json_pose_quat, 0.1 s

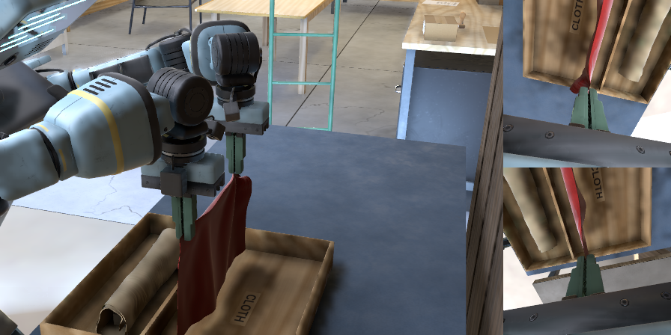R 550 -101 1020, 1 0 -100, 100 -2 1, 2. L 554 147 1021, 1 -1 -100, -100 1 -1, 1. Base. Camera 869 -895 1497, -24 88 -40, 96 27 1
{"right": {"position": [0.550, -0.101, 1.020], "rotation": [0.001, 0.714, 0.701, 0.003], "gripper": 0.002}, "left": {"position": [0.554, 0.147, 1.021], "rotation": [0.002, -0.703, 0.711, -0.006], "gripper": 0.001}, "base": [0.000, 0.000, 0.000]}

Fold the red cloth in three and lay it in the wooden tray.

{"right": {"position": [0.575, -0.103, 0.989], "rotation": [0.002, 0.714, 0.700, 0.003], "gripper": 0.000}, "left": {"position": [0.579, 0.148, 0.990], "rotation": [0.004, -0.704, 0.711, -0.004], "gripper": 0.002}}
